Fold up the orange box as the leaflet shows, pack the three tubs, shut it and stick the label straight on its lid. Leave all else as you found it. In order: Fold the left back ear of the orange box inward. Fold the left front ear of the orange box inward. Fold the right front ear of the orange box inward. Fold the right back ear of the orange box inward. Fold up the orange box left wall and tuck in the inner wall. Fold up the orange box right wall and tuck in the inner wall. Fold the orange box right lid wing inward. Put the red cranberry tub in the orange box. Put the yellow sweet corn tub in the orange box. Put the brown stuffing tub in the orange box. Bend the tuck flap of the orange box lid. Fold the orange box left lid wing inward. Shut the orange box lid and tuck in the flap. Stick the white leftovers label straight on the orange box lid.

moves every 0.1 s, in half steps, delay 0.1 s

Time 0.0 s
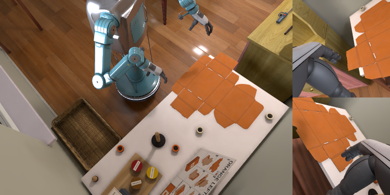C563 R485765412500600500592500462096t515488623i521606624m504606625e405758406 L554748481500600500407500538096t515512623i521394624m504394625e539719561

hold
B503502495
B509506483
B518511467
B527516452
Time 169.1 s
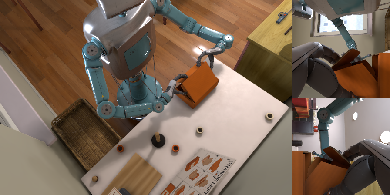C563 R527768399589539526501443582082t515499625i521596626m504595625e421739351 L559768429470538413582557497083t514502625i521404625m504405625e539762508

R437490491492498497500t500498500i500501500
R434480496497508508500t500503500i500498500m500497500
R459472505507526525500t500506501i500497501
R487468515513540540500t500499499i500499499
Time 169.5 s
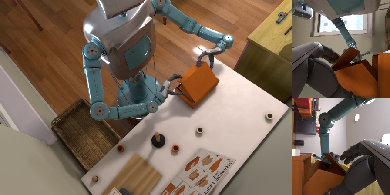C563 R516765398587545518512445582076t515502626i521593626m504592625e408735347 L559768429469538413582557497084t514503624i521403625m504405625e539762508

R498468516517546547500t500502499i501495499m500495500
R504468515518548550500t500505499i501494499m500495500
R505470514518548550500t500502500i500496500
R505470514518548550500t500503500i500498500m500498500
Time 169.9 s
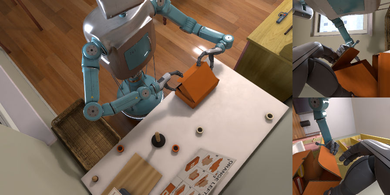C563 R516760400572569500551447567068t515505625i521588625m504588625e410730345 L559768429469538413582557497084t514503624i521403625m504405625e539762508

R506472512518550550500t500508500i500494500m500497500
R506472512518550550500t500498500i500499500m500499500
R507472510516550552500t500500499
R508472509516550549500
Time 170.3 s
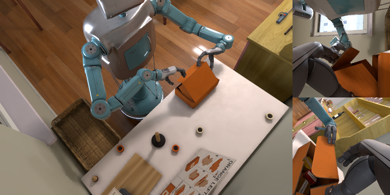C563 R516755403540591491587466536063t515507625i521585625m504586626e427723347 L559768429469538413582557497084t514503624i521403625m504405625e539762508

R510474510516550546500
R521490515514554525500
R539508524511560496500
R550520530508566476500
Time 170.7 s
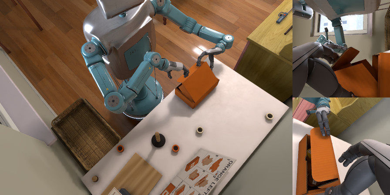C563 R520752407514599492598485491064t515507624i521586625m504586625e445720354 L559768429469538413582557497084t514503624i521403625m504405625e539762508

R553522532507566470500
R554522535507566468500
R555522533505566469500e573536589
R550522530508558476500
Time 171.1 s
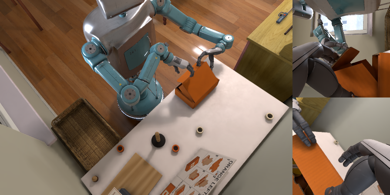C563 R530756413528595488582469451064t515507624i521586625m504586625e461729371 L559768429469538413582557497084t514503624i521403625m504405625e539762508

R543524519512544487500e543518567
R531528505518524503500e523500532
R522528494523506517500e507484500
R517528487526498522500e496478485
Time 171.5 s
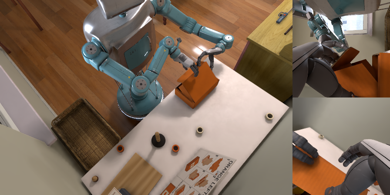C563 R538762416526596491565476428064t515507624i521586625m504586625e467730379 L559768429469538413582557497084t514503624i521403625m504404625e540762508

R513528485528494523500e494478481
R510520490520496517500e495484486 L512498524500500497500i500501500
L530492557498500493500i500499500m500499500
R501504498503500502500t500501501 L541484565504492498500t500502500i500497500m500497500
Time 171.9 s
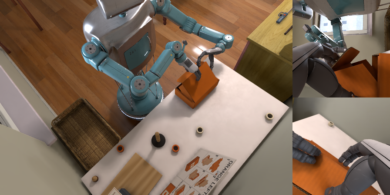C563 R540766415515599505568493427066t515506624i521586625m504587625e466726377 L561768432470539413583556496084t514503624i521404625m504405625e540760511

R500502500t500502501 L541480545516482505500t500505500i500494500m500494500
L538478513530472513500t501504500i500497500e507484548
Rt500503500 L537476490542462521500
L537474480548456526500
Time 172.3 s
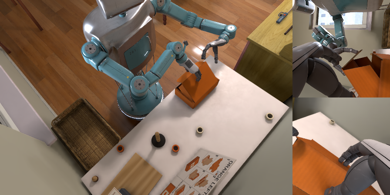C563 R540765415514599506568494427066t515506625i521586625m504587625e466727377 L569764440481551416579559518094t515507624i521398625m504399625e542757521

Rm500498500 L538472476549454524500
Rt500503500 L537474473549454524500
L539474471549454524500
L536480465547454527500i500500501
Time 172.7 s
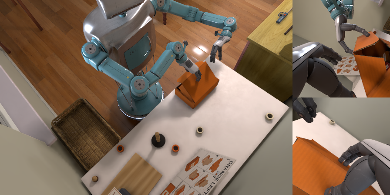C563 R540765415515599506568494427066t515506624i521586625m504587625e466727377 L578760435494576435554557562093t515507624i521399625m504399625e546750525

Rt500504500m500497500 L533490455543454532500
L527506440539454539500
L522518427534452545500
Rt499504500 L518526419530452547500
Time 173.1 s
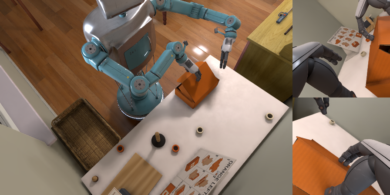C563 R540766415515599505568494427065t515507624i521586625m504587625e466727377 L584760426490591459516542589094t515507624i521399626m504399625e552744517

L516528417528452546500
Rm500496500 L516530417530454547500
L515530416530454547500
Rt500504500 L508536422527456545500
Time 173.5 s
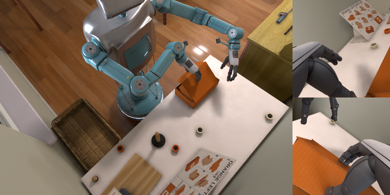C563 R540766415515599505568494427065t515507624i521586625m504587625e466727377 L587765409470591472473520594094t515507624i521399626m504399625e555741499

L499542427520460540500
L484552434512466534500
L468564439504474528500
Rt500504500m499496499 L456574445498478523500
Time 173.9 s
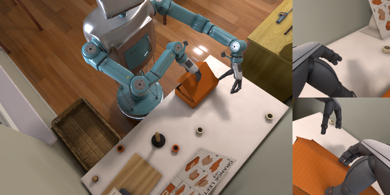C563 R540766415515599505568494427065t515507624i521586625m504587625e466727377 L586774395453584472446498584094t515507624i521399626m504399625e552742485

L454572448496478522500
Rm500495499 L459558467497484515500
L469538492
Rm500495500 L481520506
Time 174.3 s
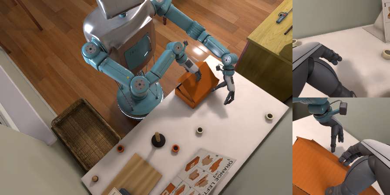C563 R540766415515599505568494427065t515507624i521586625m504587625e466727377 L576788386446576463436492577093t515507624i521399626m504399625e547749482

Rt500504500 L492508507500500500500
Lt500501500
Rt500504500
L500500500t500503499
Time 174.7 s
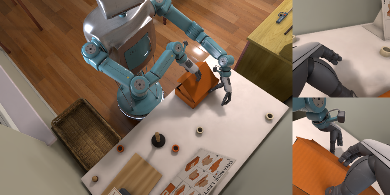C563 R540766415515599505568494427064t515507624i521586625m504587625e466727377 L575789387446576463436492576092t515505625i521399626m504399625e546750484

R501504498m500495500
R508510489e501490496 Lt500504499
R513518482499500502500
R512526484495502496500 Lt500504499
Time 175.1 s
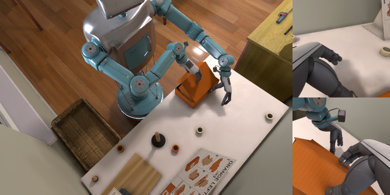C563 R541767413514599505568494427063t515507624i521586625m504584625e466725376 L575789387446576463436492576092t515505625i521399626m504399625e546750483

R506536492490502490500m500499501 Lt500505499
R497540500480504483500t500505500
R490540507477504478500m500500501e495538516 Lt500505498
R486538512475506477500e493552522 Lt500506498
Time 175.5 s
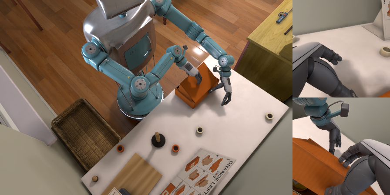C563 R541775413528596491565474428064t515507624i521586625m504585626e466730378 L575789387447576463436492576092t515506625i521399626m504399625e546750483

R484534511478506479500m500501500e492552524
R490522507487504488500
Lt499506499
R501502498500500500500
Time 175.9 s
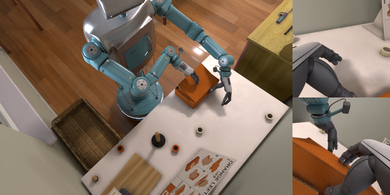C563 R540778414534592482561464429064t516508624i521586625m505587626e465737381 L575789387447576463436492576093t515507624i521399626m504399625e546750483

Rt499503500m499497499 Lt500506498
hold
R502502501500500510500e501506506 L499500502t500507498
R501502506501498526500
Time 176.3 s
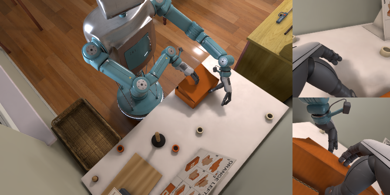C563 R540778414532593483562465429064t515508624i521586625m504587625e465737382 L575789386447576463436492576093t515507625i521399626m504399625e546750484

R501504508507498535500
R501506506514498535500
R501510506521498533500m501495500
R500514503526498529500m501494501e503492500 Lt501506498
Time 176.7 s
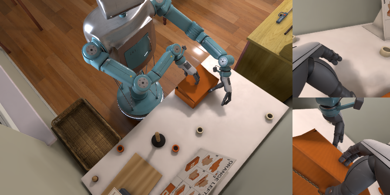C563 R539779416507599492569490428065t515508624i521587625m503588625e467736385 L575789387447576463436492576095t514509624i521399626m504399625e546750484

R500518503525498523500e501488496 Lt501505498
R499520502520500517500m501494501e501490496
R499516502513500510500t500501500e501496496 Lt501503499
Rt500498500 Lt501502500
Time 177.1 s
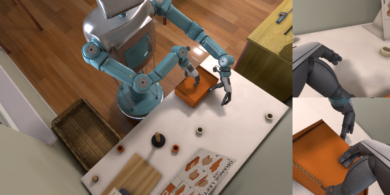C563 R539781416497600503569504428060t515510624i521586625m504584625e468733384 L575789387446576463436492577096t515511623i521399626m504399625e546750484

Rt500497500 Lt501501500
Rm500498500
Rm500499500 Lt501500500
R499502502
R497476500e505478494 Lt501500500
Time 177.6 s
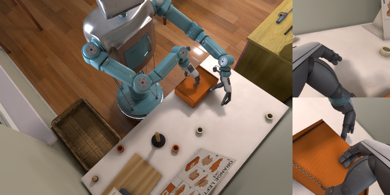C563 R539781416497600503569504428063t515508624i521587625m504584625e468733384 L575789387446576464436492577096t515510624i521399626m504399625e546750484

R492450487502498501500t501504500i500495500m500495500e502456474 L504492498t501499500
R480440450500492497500t501510500i500490500m500491500e476454438 L508468493t500498501
R466448415499486492500t500512500i500488500m500488500e445470410 L510450487501502498500t499493501i500501500m500504500
R456452391498482489500t500511500i500488500m500488500e420478396 L505452484502514491500t499488501i500506500m500510500
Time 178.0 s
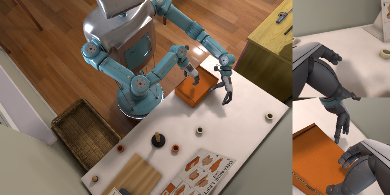C563 R535771407500600503573502432046t515516624i521578625m504575625e463726372 L576783385447576464436492577093t515508624i521399626m504400625e548747482

R452456383500480490500t500510500i500488500m500493500e403478399 L495462484503524485500t500488500i500510499m500512500
R451458382502480491500t500509500i500495500m500495500e393478409 L489470484506532482500t500490499i501510499m500512500
R449458380503482492500t500503500i500495500m500496500e387478421 L485474487507536480500t500490499i501510499m500512500
R446462378505484496500t500503500e385480437 L484478488507538478500t500488500i500512500m500512500
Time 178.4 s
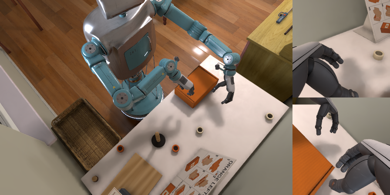C563 R524761379507600505583497444026t515526624i521567626m504566625e441721352 L574776383451585480457496590061t515491624i521414625m504417625e549740475

R447464376508486499500t500504499i500496499e385480450 L485478487507538478500t500487500i500513500m500512500
R447464376510486497500t500501500i500499500e393478463 L485476487507538478500t500489500i500513500m500512500
R447464376510486497500t500501500m500501500 L484478488507538478500t500491500i500512500m500511500
R449464378510488497500m500501500 L484478488507538478500t500491500i500507500m500505500
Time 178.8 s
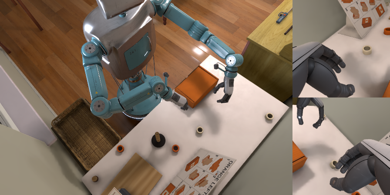C563 R514754356507599511588499452023t515528624i521565625m504565625e419717344 L572772381461592495479497598035t515479624i521428625m504430625e548731466

R444468381510488497500 L486480489506534482500t500498500i500504500m500504500
R430480386510492497500 L490488493503520490500t500497500i500503500
R418490389510498497500m500499500 Lt500497499
R412494393511500496500 Lt500501500i500500501
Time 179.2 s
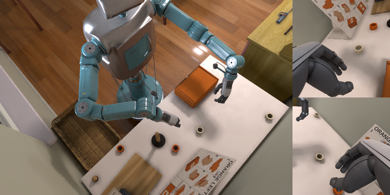C563 R500749332509598519590500457023t515528624i521565626m504566625e403715342 L570770379469595503495495600026t515474624i521433625m504434625e547726461

R412496397505504494500e434492506 Lt500498500i500501500
R407502401493516490500 Lt501490498i500507498m500504499
R400504406483526485500 Lt500498501i500501500m500499500
R397508411477532483500 Lm500499500
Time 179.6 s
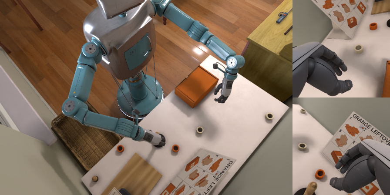C563 R478749308521597512583489446022t515528624i521565626m504565625e386714345 L570770380469595503494495600019t516470624i521436625m504435625e547726461

R400510413476534482500 Lt499504501i500497501
R400514416471530481500 Lt500502500
R402518417467524481500
R404524421463516480500
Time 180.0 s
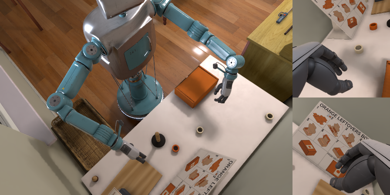C563 R458752289534593486568465435022t515528624i521565626m504565625e368712352 L570770380469595503494495600024t515473624i521434626m504434625e547726461

R414524431465510484500
R445516457476504489500
R475508479489502494500
R490504490494502498500
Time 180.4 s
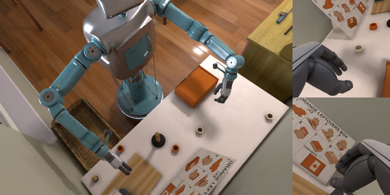C563 R448755280540587472563451439022t515528624i521565626m504565625e362710356 L570770380469595503494495600024t515473624i521434626m504434625e547726461

R490504490494502498500
R489504492
R487504490497500498500
R489504492494500498500
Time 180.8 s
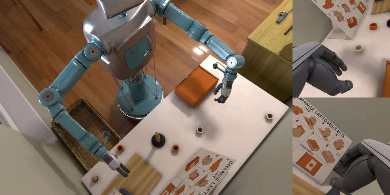C563 R446755278541585468562448441022t515528624i521565626m504565625e361710356 L570770380469595503494495600024t515473624i521434626m504434625e547726461

R489504492494502498500
R490504490495502496500
R490504490495502496500
R492504491496500499500
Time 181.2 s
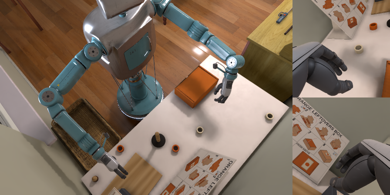C563 R444756276542583465560445442022t515528624i521565626m504565625e361710356 L570770380469595503494495600024t515473624i521434626m504434625e547726461

R490504490496500499500e498512503 Le500500500
R487504490495500496500e496518505 Le500500500
R487504490495500496500e495524506 Le500500500
R488504489495498496500e495530506 Le500500500
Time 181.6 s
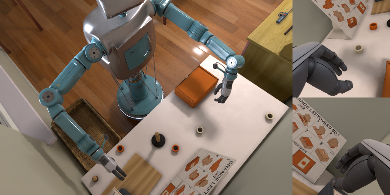C563 R442757274543582461558442443022t515528624i521565626m504565625e360711357 L570770380469595503494495600024t515473624i521434626m504434625e547726461

R486504489495498496500e493566517
R476508482491498496500e494562515
R454508468484500491500e494582525
R439508458476504489500e501602533
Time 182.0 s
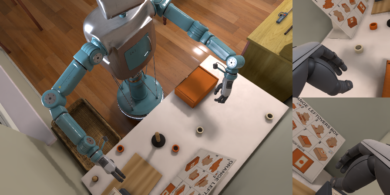C563 R438758270546577456556436447022t515528624i521565626m504565625e360721359 L570770380469595503494495600024t515473624i521434626m504434625e547726461

R435518457474506488500e513612532
R445520460477506491500e534608528
R451528462479504492500e553598519 L502500501
R450540463479504492500
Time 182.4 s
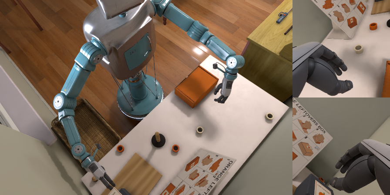C563 R426763261549565442549425457022t515528624i521565626m504565625e366744365 L570770380469595503494495600024t515473624i521434626m504434625e547726461

R450542463479504492500
R463534473485504494500
hold
R497504498
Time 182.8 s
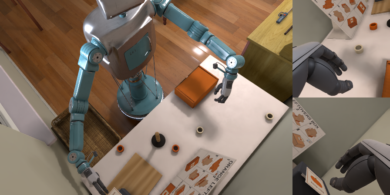C563 R420768256551558436545419463022t515528624i521565626m504565625e377752364 L570770380469595503494495600024t515473624i521434626m504434625e547726461

hold
hold
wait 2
R501526498500502500500
R502552497
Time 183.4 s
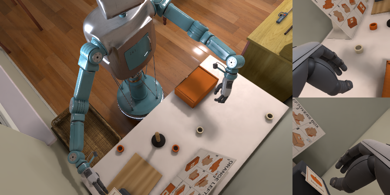C563 R420769256550558436545419462022t515528624i521565626m504565625e378752364 L570770380469595503494495600024t515473624i521434626m504434625e547726461

R509560492500502500500
R514548488
R521528485
R521510485t500503500i500497500m500497500
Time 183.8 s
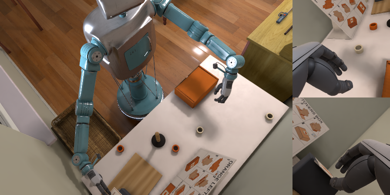C563 R423780254550558435545419462022t515528624i521565626m504565625e388752359 L570770380469595503494495600024t515473624i521434626m504434625e547726461

R511500488t500505500i500495500m500495500
Ri500494500m500495500
R497500500t500504500i500494500m500495500
R496498502t500504500i500494500m500495500
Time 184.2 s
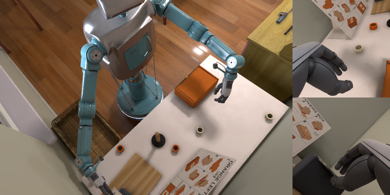C563 R424780252550558435545419462012t515533624i521559626m504560625e390750357 L570770380469595503494495600024t515473624i521434626m504434625e547726461

Rt500504500i500494500m500495500
R498498503t500504500i500494500m500495500
Rt500504500i500495500m500495500
R499500502t500505500i500497499m500496500
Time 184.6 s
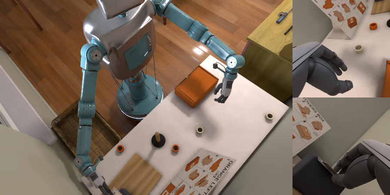C563 R423780253549558435545419462003t515537625i521554626m504554626e389751358 L570770380469595503494495600024t515473624i521434626m504434625e547726461

R499500502t500506500i500498499
Rt500505499i500493498m500498499
Rt501515494i499488496m500495497
Rt502524489i498482492m501492495
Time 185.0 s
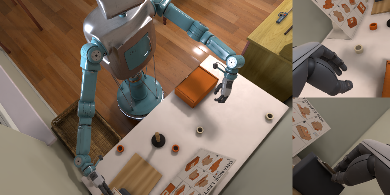C563 R423780253550558435545419462000t515537625i522552626m504552626e389751359 L570770380469595503494495600024t515473624i521434626m504434625e547726461

R500502500t503527487i497480491m501491495
Rt503525489
hold
R500500500
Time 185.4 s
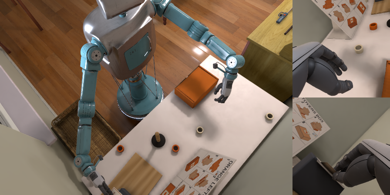C563 R423779253550557435544419462000t516541624i523552626m505551625e389751359 L570770380469595503494495600024t515473624i521434626m504434625e547726461

R501490498t502523489
R506476495
R512462491
R513450490
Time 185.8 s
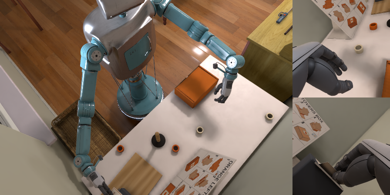C563 R425775252549558435545419462000t516541624i523550626m505551625e387751359 L570770380469595503494495600024t515473624i521434626m504434625e547726461

R514448488
R515444486e484480491
R516436485e484474488
R518430486e485472487
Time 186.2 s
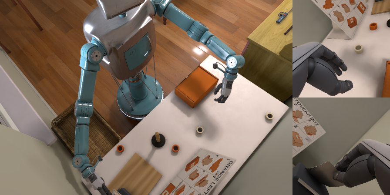C563 R427765249549558435545419462000t516541623i523550626m505551625e384747357 L570770380469595503494495600024t515473624i521434626m504434625e547726461

R518426486e486470485
R515422486e483466485
R511418488e481462486
R508434493e484468488
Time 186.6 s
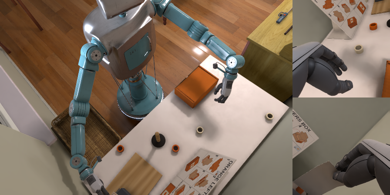C563 R431747246549558435545419462000t516541623i523550626m505551625e381740354 L570770380469595503494495600024t515473624i521434626m504434625e547726461

R504468498
hold
R500502500
hold
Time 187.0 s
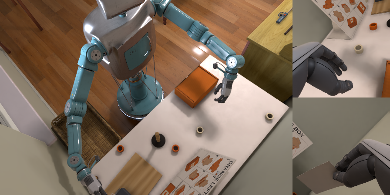C563 R432742246549558435545419462000t516541623i523550626m505551625e380738354 L570770380469595503494495600024t515473624i521434626m504434625e547726461

B500501500
Rt504522490m500491495 B498508499
B494519498
B490533497
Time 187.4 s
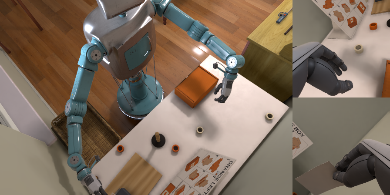C563 R432743247549558435545419462000t516541623i523550626m505551625e381738357 L571770381469595503495495600024t515473624i521434626m504434625e549726464

L504498505500500500500 B486544497
L502500504 B484552496
B483556495
B483557495
